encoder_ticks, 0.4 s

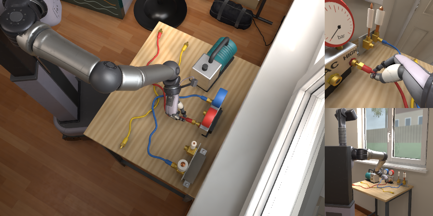R joints 85 40 51 77 59 80 10, 529 -350 54, 48 -27 -83, -56 -83 -5, 0, tips 14 31 106, 16 48 107, 6 38 53, -8 36 47. Torso joints 818. Base. Camera 441 -689 1101, 1 35 -94, 100 -9 -2
3017,2500,2624,2925,2716,2953,2166,0,14,31,106,16,48,107,6,38,53,-8,36,47,818,0,0,2048

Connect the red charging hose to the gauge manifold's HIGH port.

2999,2475,2594,2935,2613,2979,2328,0,16,57,94,19,20,94,6,38,53,-8,36,47,818,0,0,2048
